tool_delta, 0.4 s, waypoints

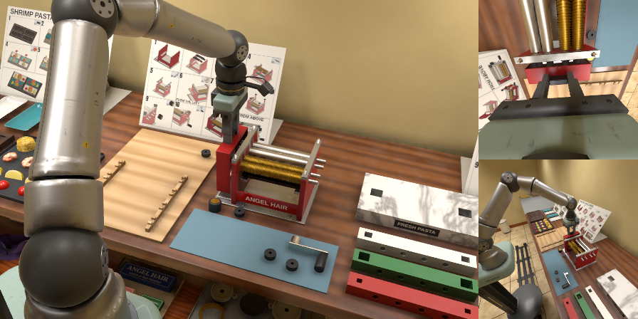R -10 619 962, 0 100 0, -34 0 -94, 35. Base. Camera 777, 1 59 81, 100 -2 0

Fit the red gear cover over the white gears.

R500500501500500500466 B500501500
